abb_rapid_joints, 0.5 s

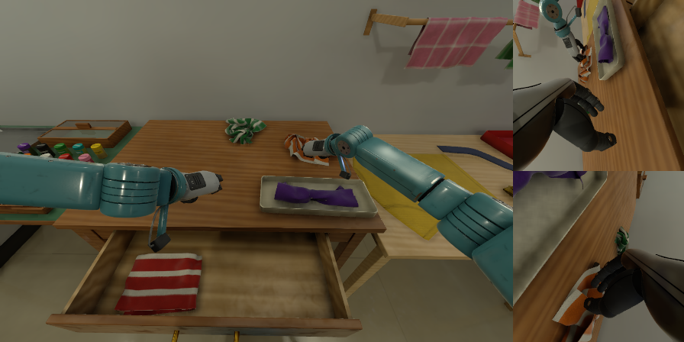R joints 74 30 -63 66 52 -42 -47, 742 -224 878, 60 -36 -71, 42 90 -10, 22, tips 15 28 124, 21 65 126, 4 65 125. L joints 111 47 -110 133 37 -63 36, 496 143 942, 47 31 -83, -56 83 0, 44, tips 15 -17 125, 21 -76 126, 4 -77 126. Torso joints 249. Base. Head 0 42. Camera 176 0 1310, 74 0 -67, 0 -100 0
T_ROB_R: MoveAbsJ [74.5,29.8,-63.2,65.5,51.7,-42.4,-46.9], vmax, fine, tool0;
T_ROB_R: g_MoveTo 21.8;
T_ROB_R: Set_thumb [15.1,28.3,124.4];
T_ROB_R: Set_index [20.9,65.2,125.6];
T_ROB_R: Set_middle [4.2,65.0,124.9];
T_ROB_L: MoveAbsJ [111.2,47.0,-110.1,133.3,37.0,-62.8,36.2], vmax, fine, tool0;
T_ROB_L: g_MoveTo 44.2;
T_ROB_L: Set_thumb [14.8,-17.2,124.6];
T_ROB_L: Set_index [21.1,-76.3,125.8];
T_ROB_L: Set_middle [4.1,-76.6,125.7];
Set_torso [248.9];
Set_base [0.0,0.0,0.0];
Set_head [0.1,42.1];

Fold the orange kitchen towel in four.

T_ROB_R: MoveAbsJ [74.3,28.3,-63.2,62.0,52.1,-39.9,-48.9], vmax, fine, tool0;
T_ROB_R: g_MoveTo 22.2;
T_ROB_R: Set_thumb [15.2,28.2,124.1];
T_ROB_R: Set_index [20.9,65.8,125.7];
T_ROB_L: MoveAbsJ [111.0,47.1,-110.2,133.4,36.2,-63.4,36.6], vmax, fine, tool0;
T_ROB_L: g_MoveTo 44.4;
T_ROB_L: Set_thumb [14.9,-17.0,124.6];
Set_base [0.0,0.1,0.0];
